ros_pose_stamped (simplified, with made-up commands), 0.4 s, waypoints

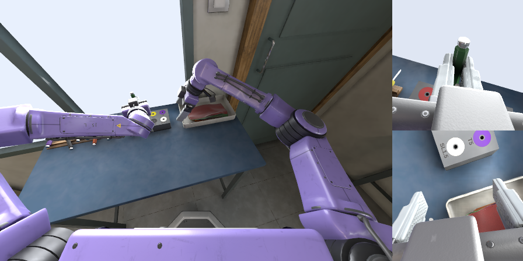R 564 72 109, 4 50 -87, 99 9 9, 93. L 587 270 142, 89 41 -22, 42 -91 0, 14. Base. Head 0 52. Camera 126 -1 518, 62 0 -79, 0 -100 0
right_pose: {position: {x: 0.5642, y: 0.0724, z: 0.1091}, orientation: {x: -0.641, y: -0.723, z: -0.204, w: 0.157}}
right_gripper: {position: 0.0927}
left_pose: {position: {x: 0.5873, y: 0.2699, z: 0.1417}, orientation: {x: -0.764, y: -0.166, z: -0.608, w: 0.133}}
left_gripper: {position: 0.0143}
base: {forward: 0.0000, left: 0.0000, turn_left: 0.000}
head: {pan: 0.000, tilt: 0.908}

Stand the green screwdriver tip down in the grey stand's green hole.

right_pose: {position: {x: 0.5640, y: 0.0730, z: 0.1092}, orientation: {x: -0.641, y: -0.723, z: -0.204, w: 0.157}}
left_pose: {position: {x: 0.5880, y: 0.2646, z: 0.1281}, orientation: {x: -0.756, y: -0.167, z: -0.618, w: 0.134}}
left_gripper: {position: 0.0000}
head: {pan: -0.003, tilt: 0.910}
